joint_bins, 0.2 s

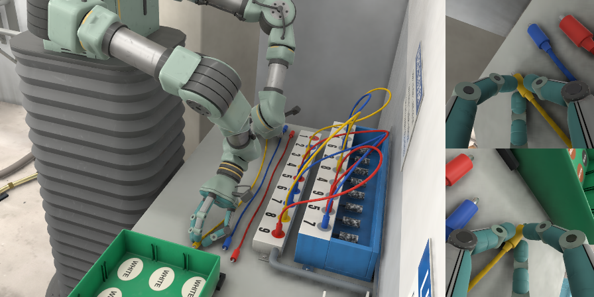R joints 80 8 -140 89 -133 114 30, 391 -266 20, -13 -80 -58, -90 -15 40, 12, tips 0 -14 146, 11 6 145, -13 9 146. L joints 80 12 -140 88 -133 112 28, 400 294 19, -16 79 -59, 91 -12 -40, 11, tips 0 14 146, 10 -6 145, -13 -9 146. Torso joints 463. Base. Camera 675 -996 730, -27 81 -52, 94 33 4

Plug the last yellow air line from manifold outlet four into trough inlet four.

136 130 130 140 129 131 132 0 128 128 128 128 128 128 128 128 128 136 130 129 138 129 131 131 0 128 128 128 128 128 128 128 128 128 128 128 128 128
